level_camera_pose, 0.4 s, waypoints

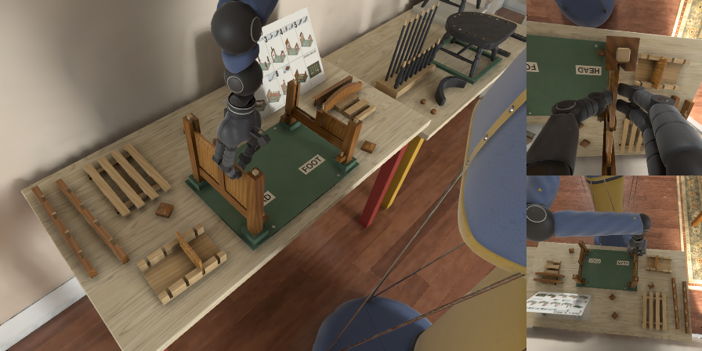R -50 690 605, -8 100 -3, -72 -8 -69, 2, tips 0 -13 176, 15 11 177, -15 11 178. Base. Camera 1694, 2 77 64, 100 -2 0
R487672401492600497428492431002t500500500i500500500m500500500 B500500500

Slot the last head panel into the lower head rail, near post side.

R488673401492600497428492431000t500522489i500484493m500480490
